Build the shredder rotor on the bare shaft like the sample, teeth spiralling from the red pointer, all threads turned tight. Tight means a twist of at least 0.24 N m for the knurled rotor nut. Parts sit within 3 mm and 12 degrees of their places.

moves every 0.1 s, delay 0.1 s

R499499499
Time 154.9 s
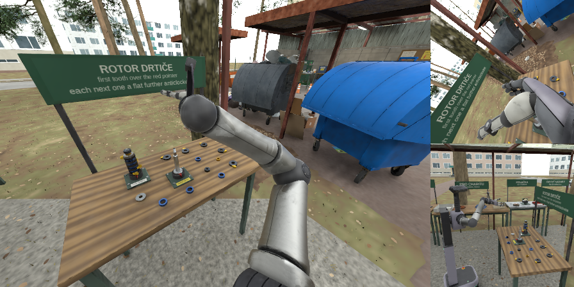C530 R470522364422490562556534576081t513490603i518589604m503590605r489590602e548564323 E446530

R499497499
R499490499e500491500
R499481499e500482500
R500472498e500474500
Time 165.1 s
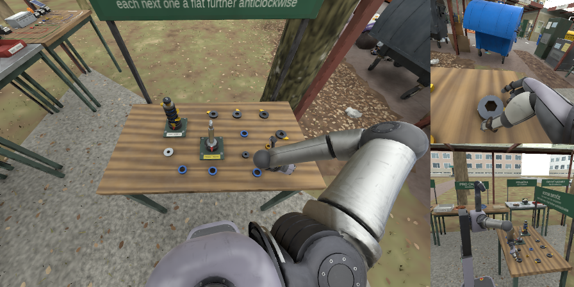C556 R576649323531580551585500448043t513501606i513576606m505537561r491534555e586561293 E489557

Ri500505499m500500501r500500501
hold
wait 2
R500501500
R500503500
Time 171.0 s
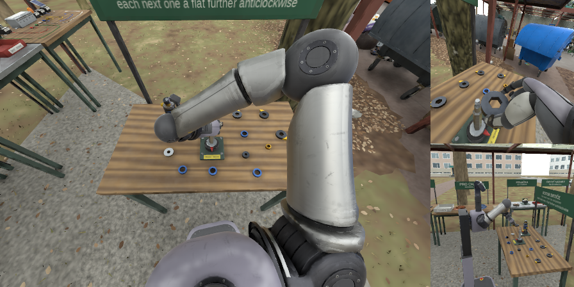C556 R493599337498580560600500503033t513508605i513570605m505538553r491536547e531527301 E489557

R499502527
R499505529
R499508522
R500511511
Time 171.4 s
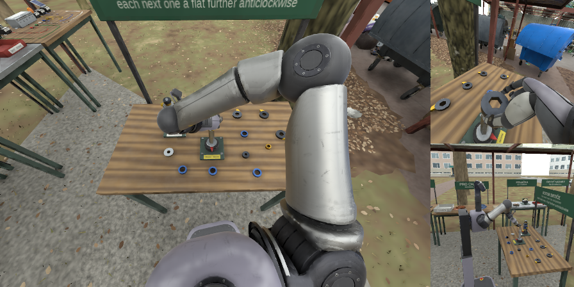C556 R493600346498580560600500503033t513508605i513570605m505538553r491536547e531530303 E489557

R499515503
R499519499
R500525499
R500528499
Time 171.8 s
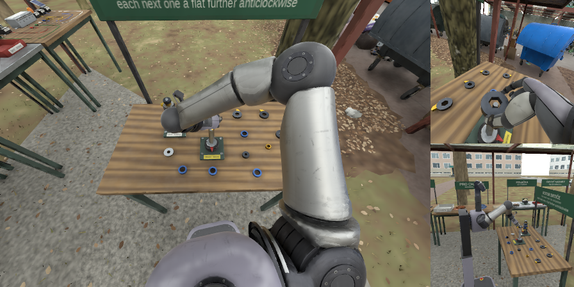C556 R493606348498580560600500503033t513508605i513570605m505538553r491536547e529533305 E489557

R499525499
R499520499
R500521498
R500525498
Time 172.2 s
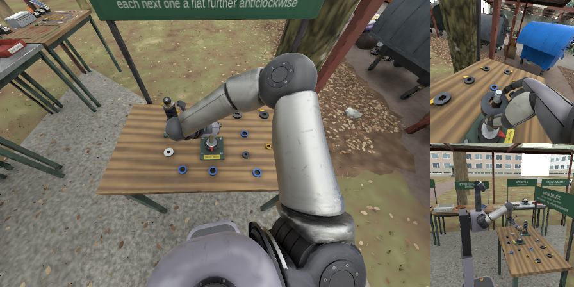C556 R493615348499580560600500503033t513508605i513570605m505538553r491536547e526537307 E489557

R499533500
R499535501
R499538499
R500541499
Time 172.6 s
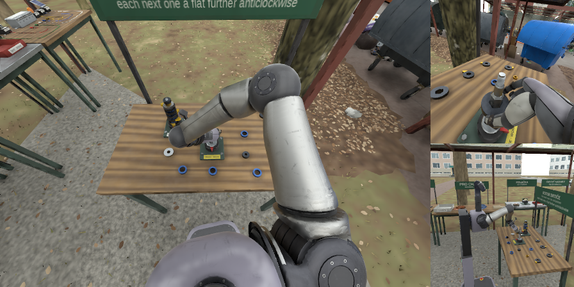C556 R493626348498580560600500503033t513508605i513570605m505538553r491536547e522545310 E489557

R499538499
R500531500t502513499i501486499
R500518499t500504500i500495500
Rt500499500i500501500
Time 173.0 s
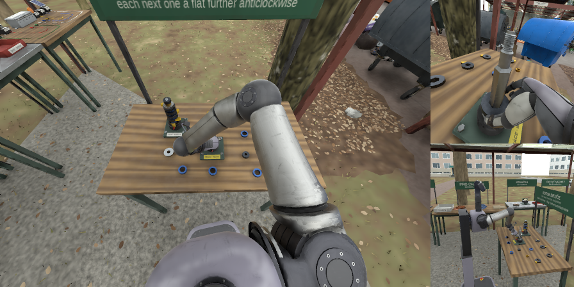C556 R493639348498580560600500503033t513508605i513570605m505538553r491536547e519553312 E489557

Rt500498500i500502500
Rt500497500i500503500
Rt500496500i500504500
Rt500491500i500509500m500499504r500499504
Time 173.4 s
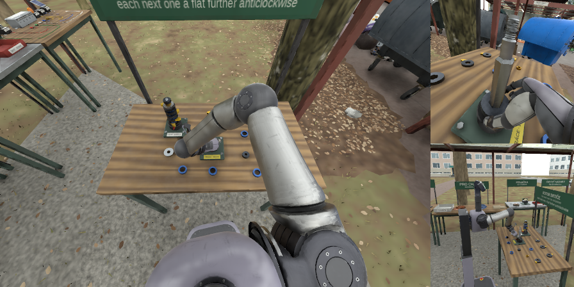C556 R493640348498580560600500503039t512504605i512574606m505538553r491536547e519553312 E489557

Rt500493500m500500505
Rm500500505r500500505
Rm500500505r500499505
Rm500499504r500499504
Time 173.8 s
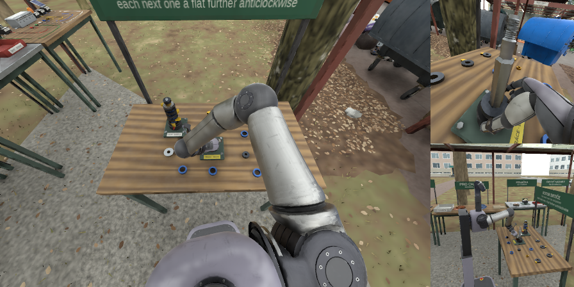C556 R493640348498580560600500503050t512497605i512582605m505537559r492535553e519553312 E489557

hold
Rr500500501
Rm500500501
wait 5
R500500499
hold
hold
R501491491
R501483482500499500500t500503500i500496500
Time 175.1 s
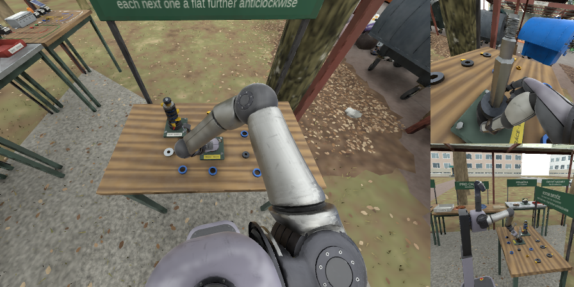C556 R493640347498580560600500503049t513497605i512582605m505536562r492534555e519553312 E489557

R502477469501497500500t500504500
R504477457501494500500t500504500i500496500
R506486446502491500500t500504500i500496500
R508497439502488500500t500503500i500496500
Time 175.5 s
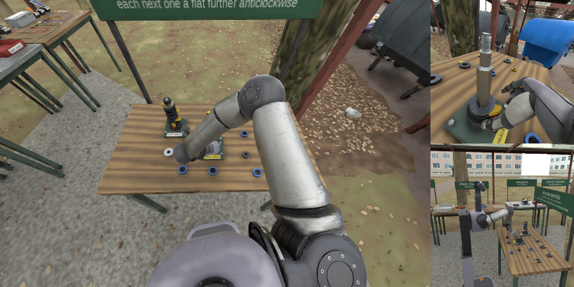C556 R494633336495579561600500508043t513501605i512577606m505536562r492534555e521545310 E489557

R511508434502486500500t500499500i500501500
R512513434502484500500t500505500i500496500m500500499
R512514443502483500500t500502500i500499500m500501500e476516499
R510514457501483500500t500503500i500496500
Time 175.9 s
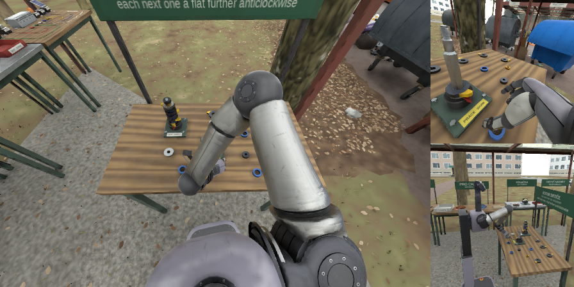C556 R497635317486578561597500523040t513503605i512575606m505536562r492534555e516545309 E489557

R506514476501487501500t501510500i501489500m500500498r500500498
R502515491500491500500t500501500i500498500m500499500r500500501
R499511499t500498500i500504500r500500501
Rm500500501
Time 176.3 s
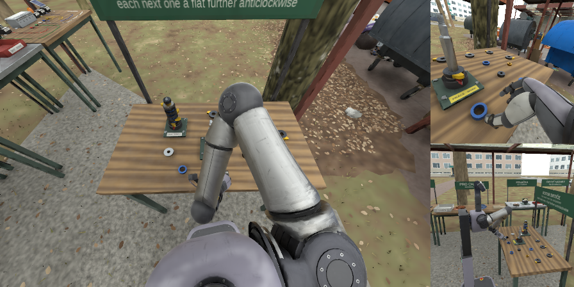C556 R499640306474577559592500540030t513509605i513568606m505536562r492534555e509552309 E489557

hold
hold
hold
R498506505t500502500i500497500
R495513510
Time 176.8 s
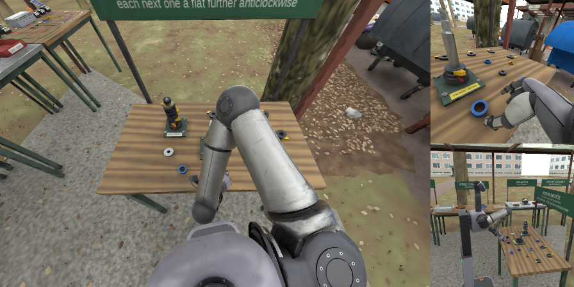C556 R499641306474577559591500541037t513506605i513574606m505537562r492534556e509552309 E489557

R492521517t500499500i500501500
R490524520500500501500t500504500i500496500m500500499r500500499
R491523519t500501500i500499500m500500501r501500500
R492518515m499500500r500500499
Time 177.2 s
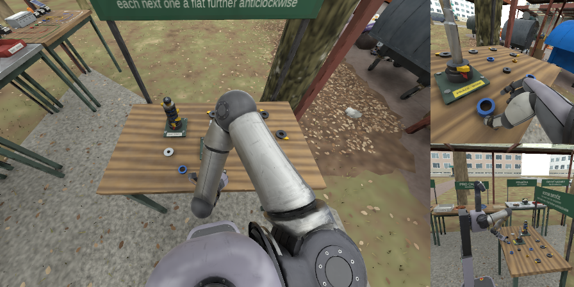C556 R496649312474577559592500540033t513508605i513570606m505537562r492534555e508557310 E489557

R495511509t500505499i500495499m500500498r500500498
Rt500503500i500497500m501500500r500500501
Rt500504500i500495500m500500501r500500501
Rt500504500i500495500
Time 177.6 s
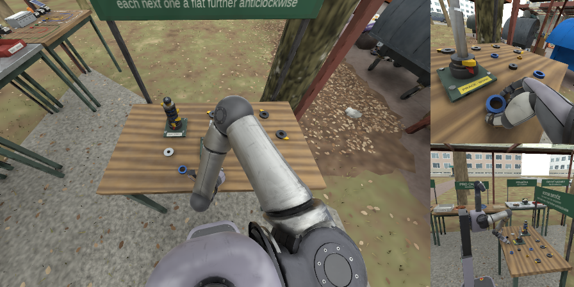C556 R495652315474577559591500540028t513511605i513567605m505537561r492534554e507559310 E489557

Ri500495500
Rt500504500i500495500
Rt499500500i500499500
Rt500504499i500495499m500500499r500500499
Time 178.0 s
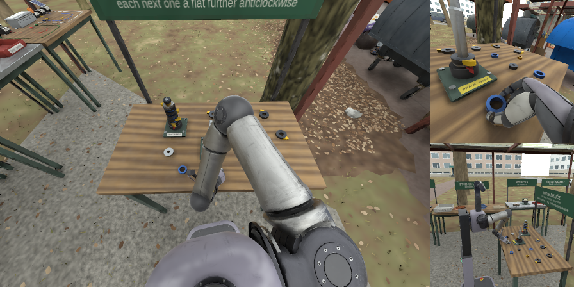C556 R495652315474577559591500540023t513514605i513563606m505536562r492534555e507559310 E489557

Rt500506499i500493499m501500497r500500497
R500498499t501507499i501493499
R500488500t501507499i501493499m500500497
R500475501m500500497r500500498
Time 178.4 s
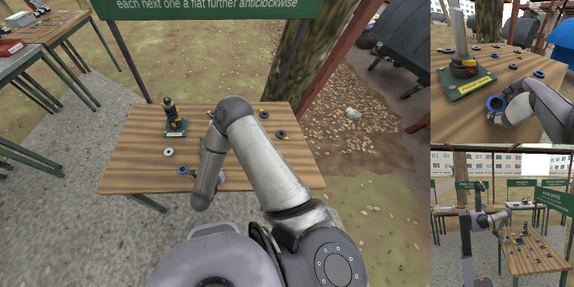C556 R495652315474577559591500540022t513515604i513562605m506536560r492534553e507559310 E489557

R500456504t500507499r500500498
R500441508m500500497r500500498
R500431515500499500500
R500428521500498500500
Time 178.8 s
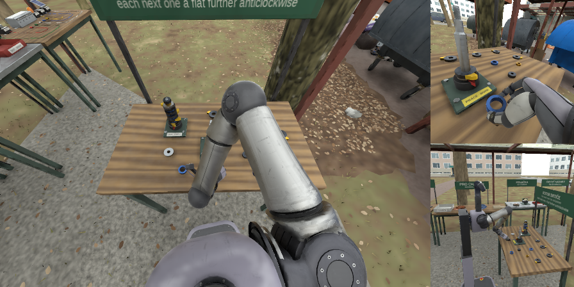C556 R495640316474577559591500540021t513515604i513562605m505537557r492534551e513547308 E489557

R500429529501496500500m500501499r500501499
R500431535501494500500
R499436543501490500500
R498444548501487500500
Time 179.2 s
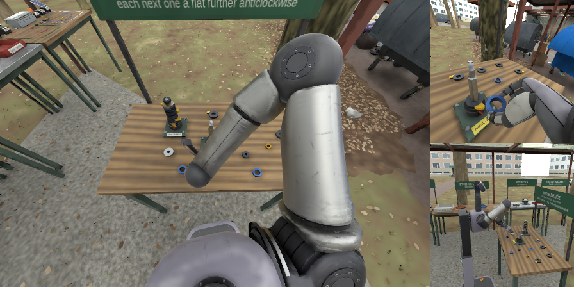C556 R495612328471577557589500545022t513515604i513562605m505537555r492535550e536523298 E489557

R498458549501486500500
R497473546501486500500
R497490535500489499500
R497502523500493499500
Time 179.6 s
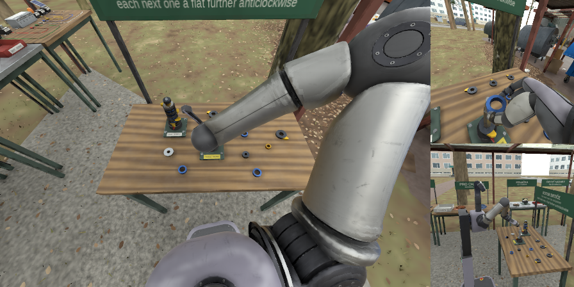C556 R494599344461576552581500559022t513515604i513562605m505537555r492535549e548521294 E489557

R498506511
hold
R499501500
hold
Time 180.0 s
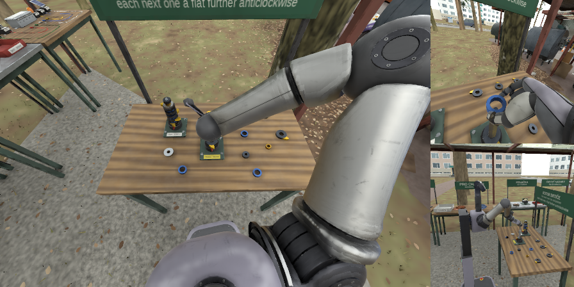C556 R493600348460577550578500562022t513515604i513562605m505537555r492535549e549522295 E489557

hold
R499506500
R499514501
R500524501
R500531500
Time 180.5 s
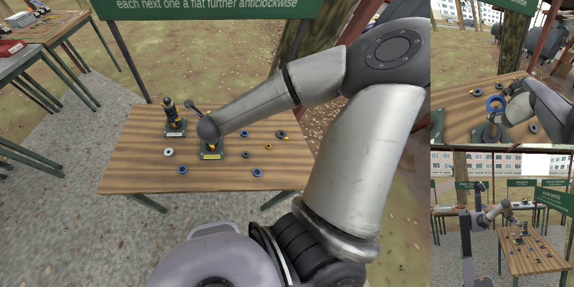C556 R493602349460577550578500562022t513515604i513562605m505537555r492535549e548523296 E489557

R499531499
R499527499
R499524499
R499524499t501507499r500501499
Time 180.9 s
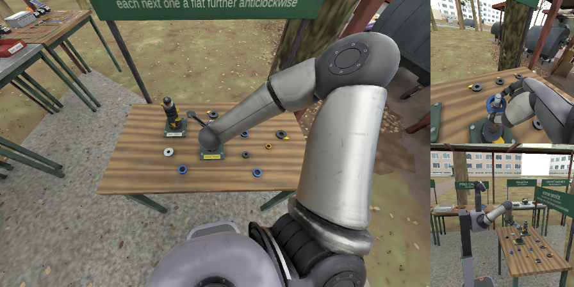C556 R493614349460577550578500562022t513515604i513562605m505537555r492535549e543529302 E489557

R500528499
R500532499500499500500
R499537499
R499539499t501506499i500494499
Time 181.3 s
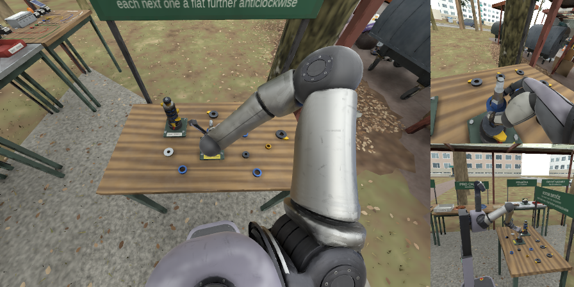C556 R493624349460577550578500563022t513515604i513562605m505537555r492536549e539536307 E489557

R499535499r500499501
R499528499t501504500i500496500
R500517499t500501500i501499500r499500500
Rt500499500i501501500r500501499
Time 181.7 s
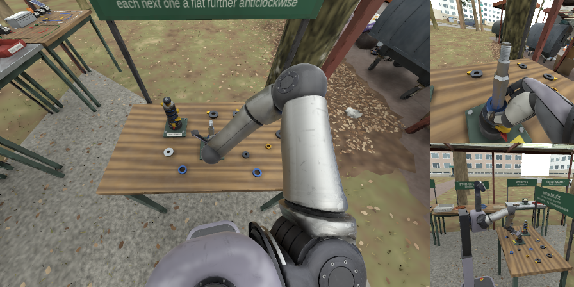C556 R493636349460577550578500563022t513515604i512562606m505537555r492535549e535544311 E489557

Rt500498500i501502500
Rt500497500i500503500
Rt500496500i500504500
Rt500492500i500510500m500499503r500499503
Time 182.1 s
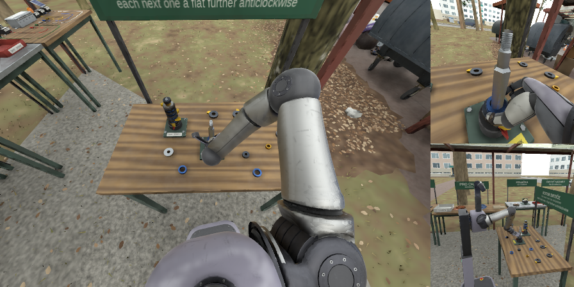C556 R493637349460577550578500563026t513512604i513565606m505537555r492536548e535545311 E489557

Rm500500505r500498505
Rm500500505r500498505
Rm500500504r500499504
hold
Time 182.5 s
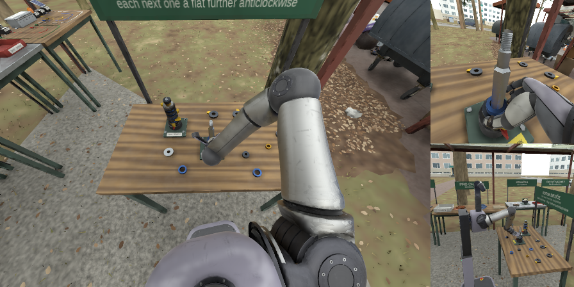C556 R494637349459577550578500563037t513505604i513574606m505537560r492534554e535545311 E489557

Rm500500502
Rm500500501r500500501
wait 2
R506491494500501500500
R514483489500502500500t500495500i500505500
R528476486500507500500t500492500i500508500e526481490
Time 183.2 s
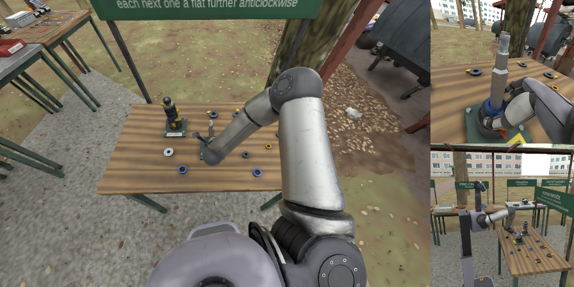C556 R496635347460577550578500562039t513504604i513575606m505537562r492534555e537542310 E489557

R541475487500512499500
R556479492499518499500
R566487498498522499500
R572494503498523499500
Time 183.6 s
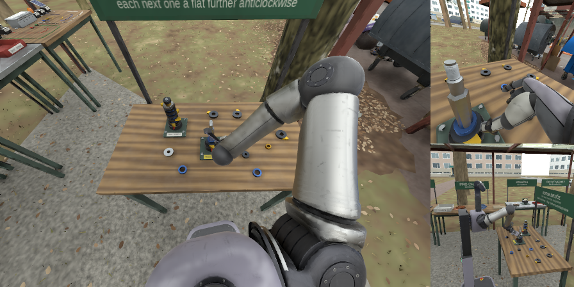C556 R514627345470577556588500547050t513497604i513582606m505537562r492534555e550536306 E489557

R574499506498523499500
R575503508498520499500
R575506509498517499500
R575509509498513499500
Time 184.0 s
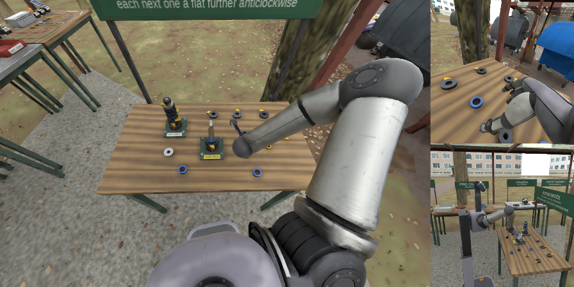C556 R541628348485579559597501523050t513497604i513582606m505537562r492534555e564536299 E489557

R574511509499510499500
R574513509500508499500
R573515509500508499500
R569518511500507499500e527516486
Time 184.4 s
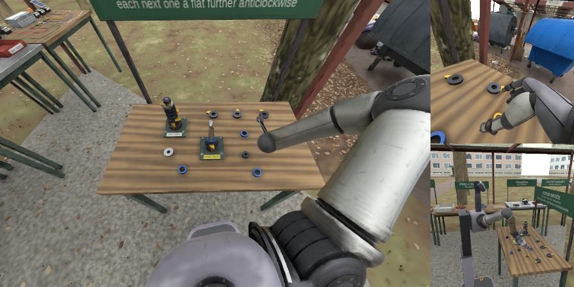C556 R567633351492580560599500513050t513497604i513582606m505537562r492534555e576538292 E489557

R562520512500506500500
R546520513
R529517512
R513511509500501499500
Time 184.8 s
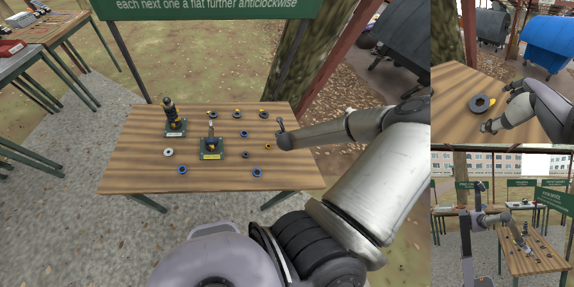C556 R585640355495580560600501507050t513497604i513582606m505537562r492534555e582545290 E489557

hold
hold
hold
hold
hold
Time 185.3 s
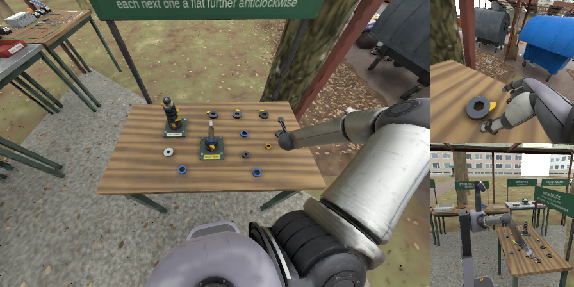C556 R586642357496580560600500507050t513497604i513582606m505537562r492534555e582546291 E489557

hold
R498499500
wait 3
R498505505t500503500i500497500
R498512511t500505501i500496501
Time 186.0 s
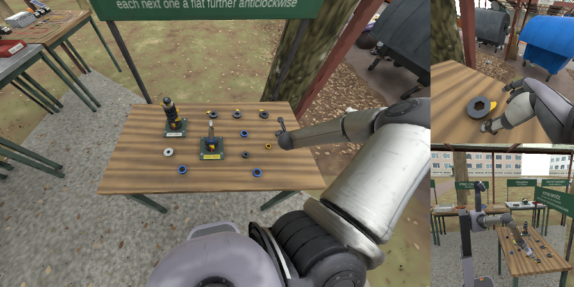C556 R586642357496580560600500507049t513497604i513581606m505537562r492534555e581546292 E489557

R498520518t500503500i500498500
R498524522t500505500i500497500
R498523520t500511501i500490501m500500498r500500498
R498518516t499503500i499498500m500500501r499500500
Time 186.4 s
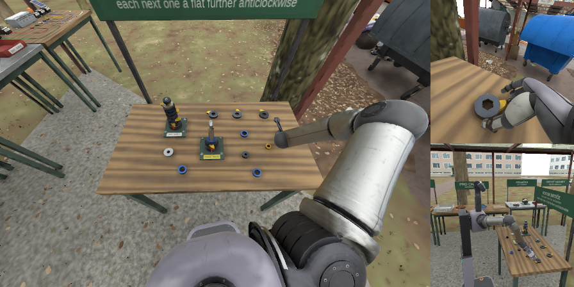C556 R586650364496580560600500507039t513504605i513575606m505537562r492534555e578553298 E489557

R498511509t499502499i499500499m500500501r500500501
Rt500497499i500507499r500500501
Rt500504500i500497500m500500499
Rt500512500i501487500m500500497r500500497
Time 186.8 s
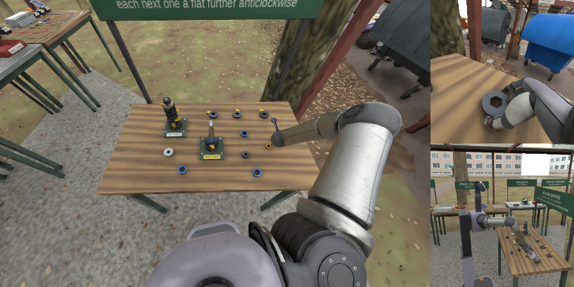C556 R585653367496580560600500507038t513506604i512577606m505537562r492534556e576556301 E489557

Rt500518499i501481499
Rm500500497
Rt500517498i501484499m500500497r500500498
R499497499i501484498r500500498
R498489499m500500497r500500498
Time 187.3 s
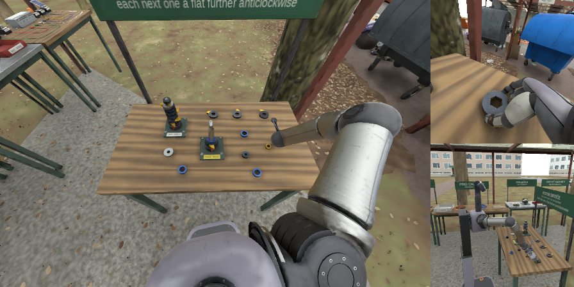C556 R585653367496580560600500507032t513509605i512572606m505537557r492534552e576556301 E489557

R496478498r500500498
R487463496501501500500
R476453493t502517498m500500498r500501498
R463448491501501500500
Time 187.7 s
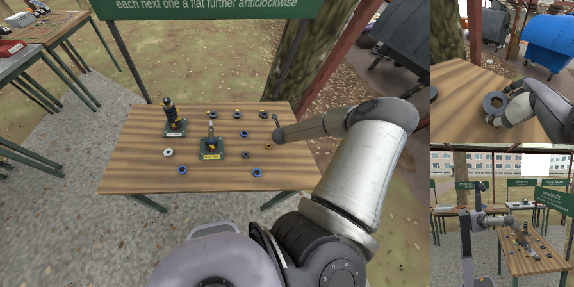C556 R582642366496580560600500506032t512509605i512572605m505537555r492534549e576548297 E489557

R453449488501501500500
R445454487501501500500m500501498r500501498
R441458486501500500500
R438462485501498500500e479477499
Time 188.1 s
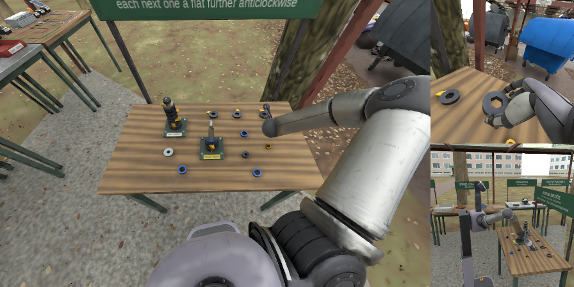C556 R567628362497579561600500505033t512509605i512572605m505538553r492535548e573539295 E489557

R437464485501496500500
R437465485501494500500
R437466486501492500500
R436467486500489500500
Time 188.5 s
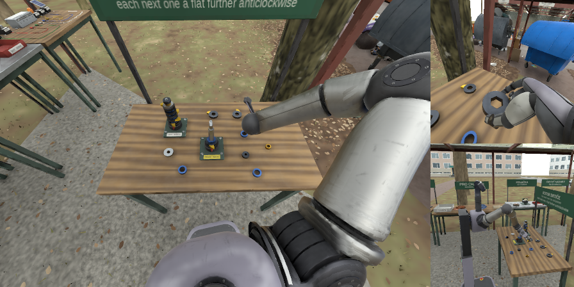C556 R542614357493578562599500511033t512509605i512572605m505538552r492536547e563529295 E489557

R436469487500487500500
R436470487500484500500
R435471488499482500500
R435474488499479500500
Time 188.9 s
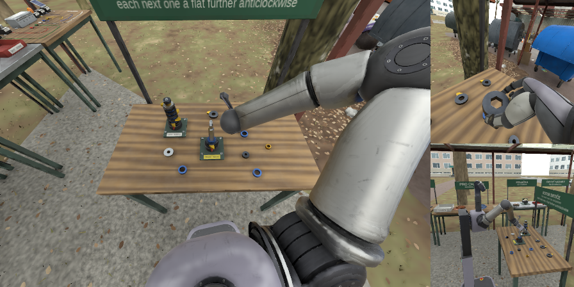C556 R520604353482578560596500529033t512509605i512572605m505538552r492536547e554522293 E489557

R435477489499478499500
R441484490499479499500
R450491492499482500500
R465501494499486500500
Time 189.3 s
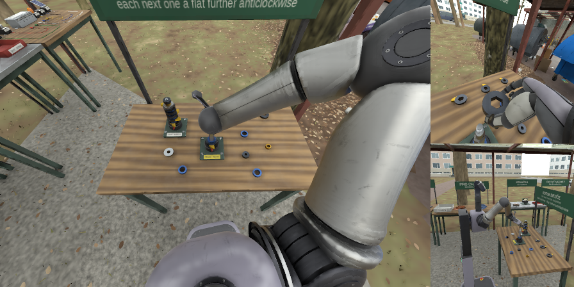C556 R499598349469579552586500551033t512509605i512572605m505538552r492536547e547519292 E489557

R479507496499491500500
R490507498
hold
hold
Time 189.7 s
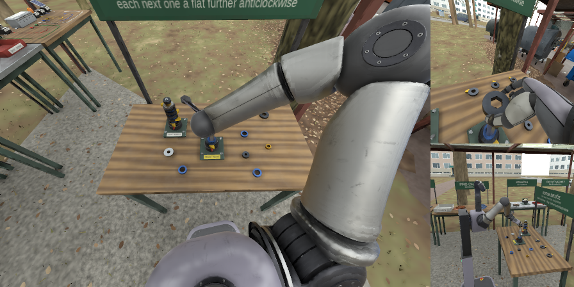C556 R493600348465580549581500558033t512509605i512572605m505538552r492536547e544520294 E489557

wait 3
R500499498
hold
R500499498
hold
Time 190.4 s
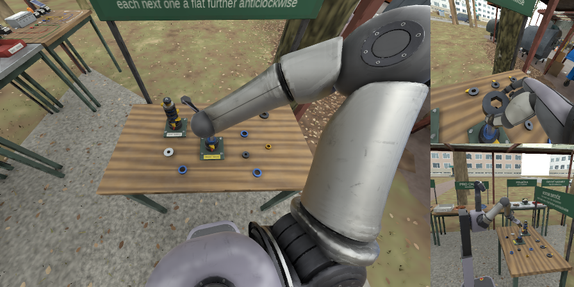C556 R493600348465580549581500558033t512509605i512572605m505538552r492536547e544520294 E489557

R500499499
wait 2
R499506499500501500500
R499514499501502500500
R499525499
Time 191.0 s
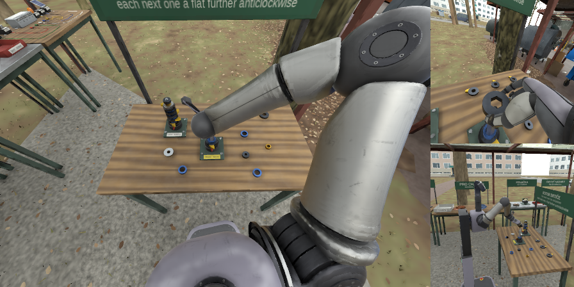C556 R493602348465580549582500557033t512509605i512572605m505538552r492536547e543521295 E489557

R498531499
R499529498
R499524498
R500519498
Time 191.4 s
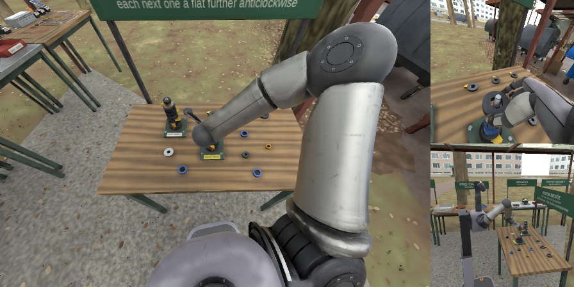C556 R493613348466580550583500556033t512509605i512572605m505538552r492536547e538526300 E489557

R499517499
R500521499
R500528500
R500533500
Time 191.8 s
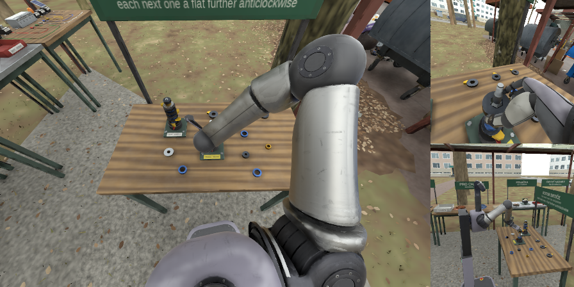C556 R493620348466579550582500557033t513509605i512571605m505538552r492536547e535530304 E489557

R499536500
R500533499
R500527499t502513499i502488500r500501500
R500517499t501504500i501496500r500501500
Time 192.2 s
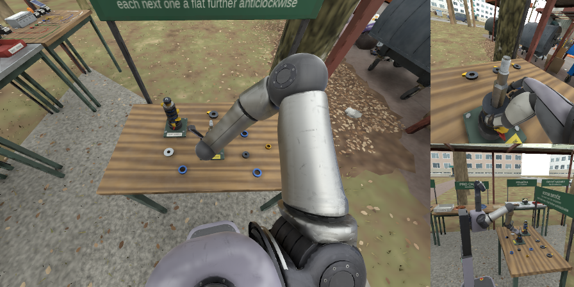C556 R493632348466579550582500557033t512509605i512572605m505538552r492536547e531538308 E489557

Rt500499500i500501500r500499500
Rt500498500i500502500r500499500
Rt500497500i500503500
Rt500496500i500504500
Rt500491500i500508500m500499504r500499504
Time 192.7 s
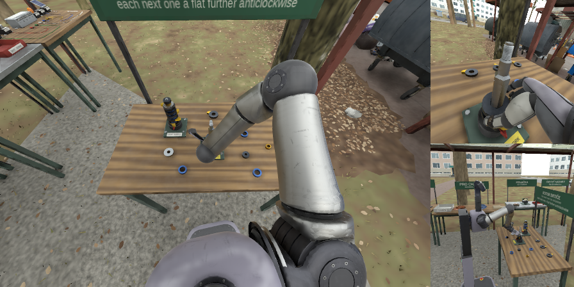C556 R493634348466579550582500557038t512506605i512575605m505538552r492535547e530540309 E489557

Ri500506500m500498506r500498505
Rm500499506r500498505
Rm500500505r500500505
Rm500500504
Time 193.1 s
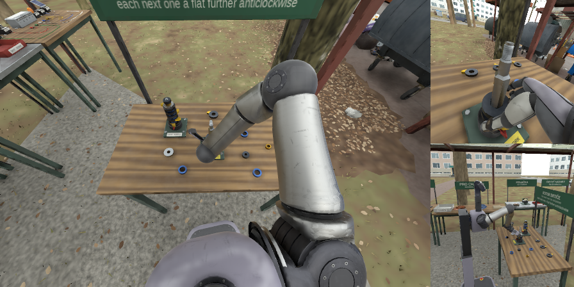C556 R493634348466579550582500557049t512497605i512581605m505536558r492533552e530540309 E489557

Rm500500503
Rr500500501
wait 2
R502492494
R505485487
